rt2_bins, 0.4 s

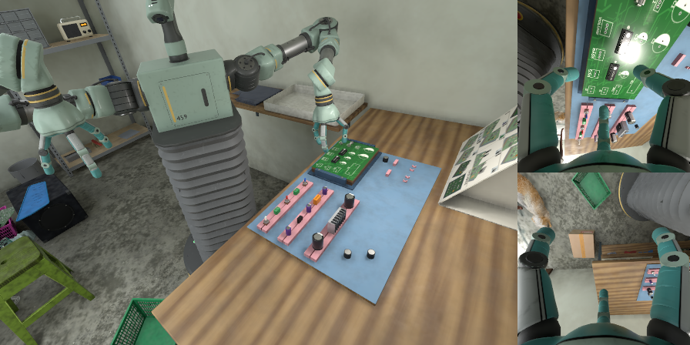R 354 -281 318, 0 0 -100, 0 100 0, 142, tips 0 -82 147, 71 41 147, -71 41 147. L 242 453 106, 19 6 -98, 19 98 10, 86, tips 0 56 147, 42 -24 147, -42 -24 147. Base. Camera 996 19 624, -79 16 -59, 28 95 -12

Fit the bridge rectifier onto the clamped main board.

0 128 128 128 128 128 128 0 128 128 128 128 128 128 128 128 128 187 72 128 126 140 78 161 128 118 128 118 134 128 138 134 128 128 128 128
